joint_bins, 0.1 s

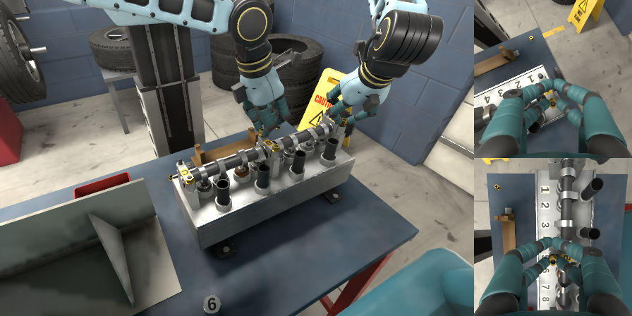R joints 93 11 -108 93 -84 56 -102, 424 81 196, 0 28 -96, 100 2 1, 0, tips 19 -7 129, 19 5 128, -19 12 130, -19 -12 131. L joints 85 34 -101 73 -84 105 103, 463 255 196, -45 22 -87, 43 90 0, 0, tips 19 7 129, 19 -6 128, -19 -12 130, -19 12 130. Torso joints 804. Base. Camera 800 -192 509, -66 35 -66, 47 89 0

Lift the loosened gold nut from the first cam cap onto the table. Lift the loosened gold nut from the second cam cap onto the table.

124 124 133 117 135 142 80 10 128 128 128 128 128 128 128 128 128 128 128 128 126 140 133 138 134 115 166 12 128 128 128 128 128 128 128 128 128 128 128 128 128 128 128 128
